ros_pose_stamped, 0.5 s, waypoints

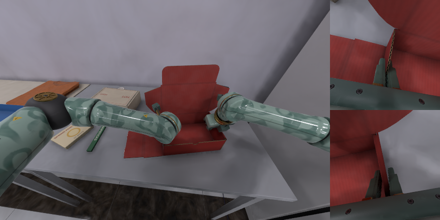R 563 -229 41, 40 -7 -91, 11 -99 13, 16. L 551 16 34, 61 8 -79, 13 -99 0, 2. Base. Head 0 40. Camera 211 0 444, 77 0 -64, 0 -100 0
right_pose: {position: {x: 0.5629, y: -0.2289, z: 0.0406}, orientation: {x: 0.976, y: 0.066, z: 0.200, w: 0.051}}
right_gripper: {position: 0.0157}
left_pose: {position: {x: 0.5510, y: 0.0157, z: 0.0341}, orientation: {x: -0.944, y: -0.062, z: -0.324, w: 0.021}}
left_gripper: {position: 0.0022}
base: {forward: 0.0000, left: 0.0000, turn_left: 0.000}
head: {pan: -0.001, tilt: 0.701}

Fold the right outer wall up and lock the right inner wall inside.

right_pose: {position: {x: 0.5649, y: -0.2329, z: 0.0146}, orientation: {x: 0.977, y: 0.066, z: 0.195, w: 0.054}}
right_gripper: {position: 0.0148}
left_pose: {position: {x: 0.5523, y: 0.0155, z: 0.0239}, orientation: {x: -0.947, y: -0.059, z: -0.316, w: 0.018}}
left_gripper: {position: 0.0000}
base: {forward: 0.0000, left: 0.0001, turn_left: 0.001}
head: {pan: -0.014, tilt: 0.709}
